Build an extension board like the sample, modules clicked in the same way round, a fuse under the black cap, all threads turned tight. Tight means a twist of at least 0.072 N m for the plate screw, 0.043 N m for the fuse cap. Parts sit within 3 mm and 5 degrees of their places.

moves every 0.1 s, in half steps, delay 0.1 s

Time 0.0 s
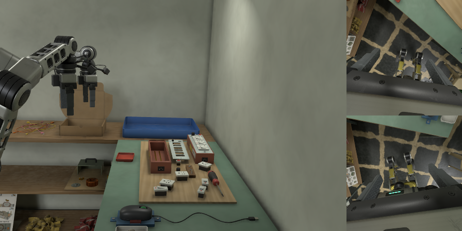C513 R411563527500600500546500411110e395536463 L410572607500600500546500411110e343543601

hold
R500496500 L500496500
R500486500e500486500 L500486500e500486500
R500472500e500470498 L500472500e500470502
R500460500e500460500 L500460500e500460500
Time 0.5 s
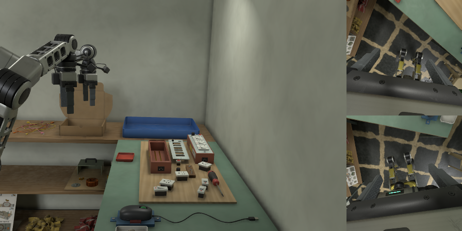C513 R411561527500600500546500411110e395535463 L410570607500600500546500411110e343542601

R500452500e500458502 L500452500e503460496
R500450500e499458504 L500450500e505460497
R500454500e500458502 L500454500e502460498
R500460500e500460500 L500460500e500458500
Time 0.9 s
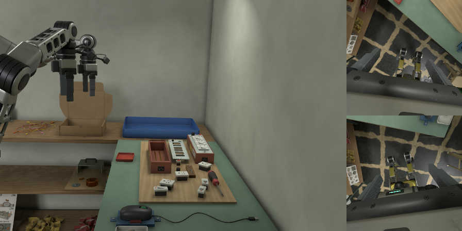C513 R411550527500600500546500411110e395526463 L410559608500600500546500411110e344533601

R500462500e500460500 L500462500e500458500
R500460500e500460500 L500460500e500460500
R500460500e500460500 L500460500e500460500
R500460500e500460500 L500460500e500460500
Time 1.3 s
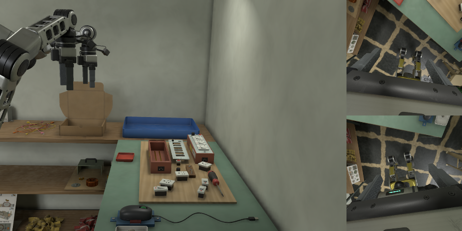C513 R411541527500600500546500411110e395517463 L410550608500600500546500411110e344524601

R500460500e500460500 L500460500e500460500
R500462500e500460498 L500462500e500460502
R500462500e500460498 L500462500e500460502
R500466500e501460496 L500468500e498460502
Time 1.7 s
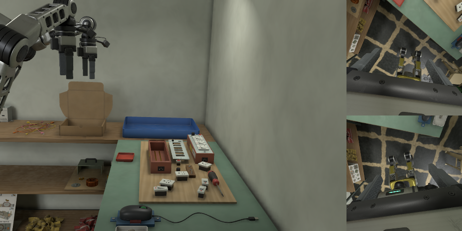C513 R411533527500600500546500411110e395508463 L410542608500600500546500411110e344515601

R500478500e501466494 L500478500e495464503
Re501482496 L500490500e495480503
R500498500
hold
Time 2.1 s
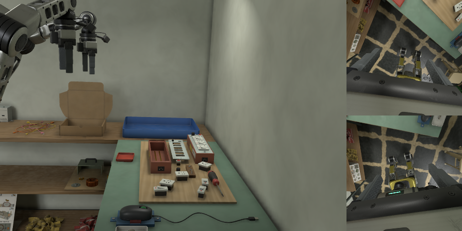C513 R411529527500600500546500411110e395502463 L410538607500600500546500411110e343508601

hold
hold
hold
B506500500
B516500500
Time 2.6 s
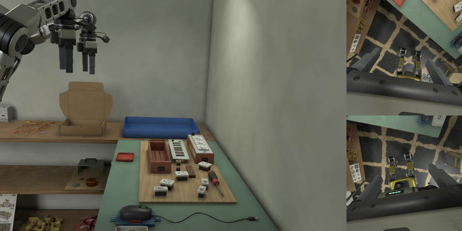C513 R411529527500600500546500411110e395502463 L410538607500600500546500411110e343508601

B528500500
B539500500
B548500500
B555500500
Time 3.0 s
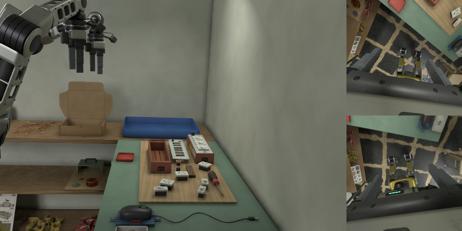C513 R421529532500600500546500411110e405502468 L419537612500600500546500411110e352508606

B561500500
B564500500
B565500500
B564500500
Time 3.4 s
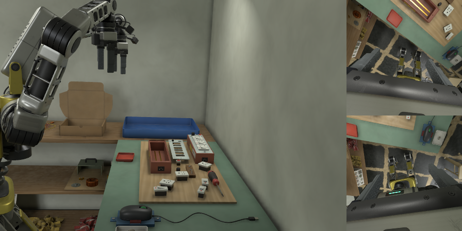C513 R444529544500600500546500411110e428502480 L443538625500600500546500411110e376508618

B562500501
B557500501
B550500500
B541500500
